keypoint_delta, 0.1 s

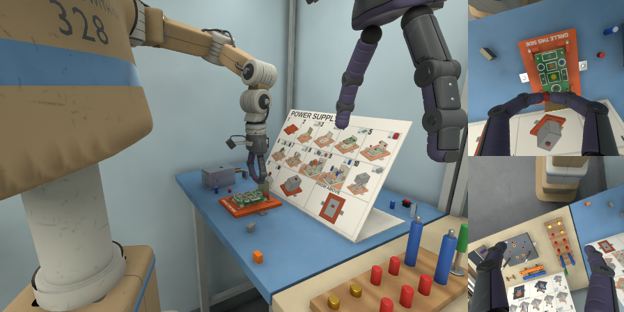R 142 41 244, 0 100 0, -6 0 100, 126, tips 0 -74 146, 0 74 147. L 60 274 686, 1 100 0, -28 1 96, 7, tips 0 13 129, 0 -11 130. Base. Camera 350, -1 27 96, 100 3 0

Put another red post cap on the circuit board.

R500500500 L501498537501499494498500507t500496498i500506496 B500500500
